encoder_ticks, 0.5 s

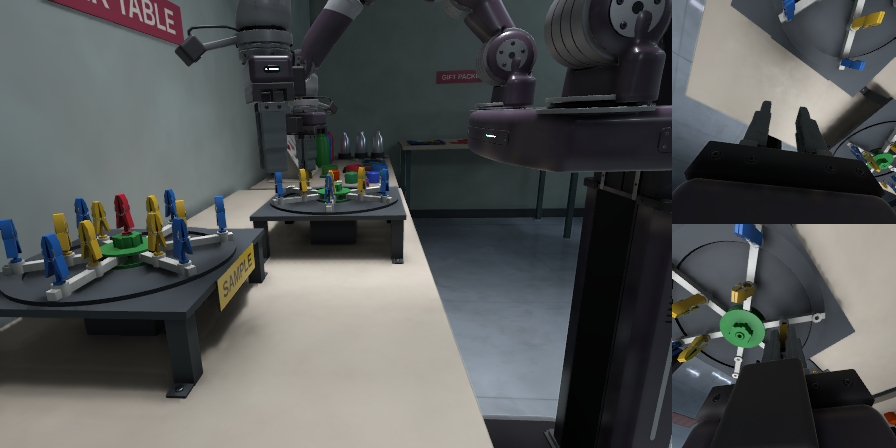R joints 2 32 27 81 0 41 -61, 500 -208 172, 0 0 -100, 86 -51 0, 11. L joints 6 5 62 58 0 56 -164, 474 233 234, -1 0 -100, 37 -93 0, 36. Torso joints 729. Base. Camera 347 750 291, 9 -96 -27, -100 -8 -3
2076,2408,2357,2966,2047,2510,1349,11,2119,2101,2750,2707,2049,2685,178,36,729,0,0,2048

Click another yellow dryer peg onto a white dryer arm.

2076,2411,2359,2965,2046,2507,1349,0,2119,2101,2750,2707,2049,2685,178,36,729,0,0,2048
